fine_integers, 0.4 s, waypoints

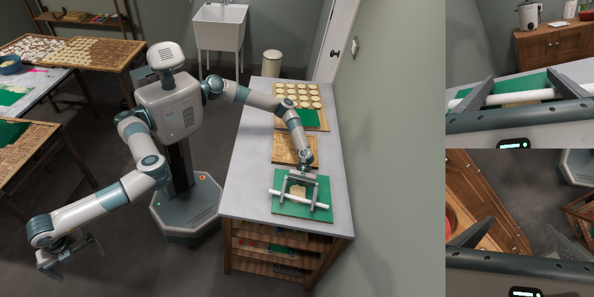R 496 -637 1048, 0 0 -100, 0 100 0, 128. L 752 209 908, 53 -79 -31, -83 -55 0, 128. Base. Camera 1063 -441 1971, -55 41 -72, 61 79 -1
49609,-63723,104816,3,-31377,-2,12800,75229,20851,90777,19114,-10255,13945,12800,0,0,0

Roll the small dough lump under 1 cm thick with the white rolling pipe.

49521,-63649,104936,0,-31393,5,12800,71493,26278,90835,19160,-10230,13922,12795,1,4,-3
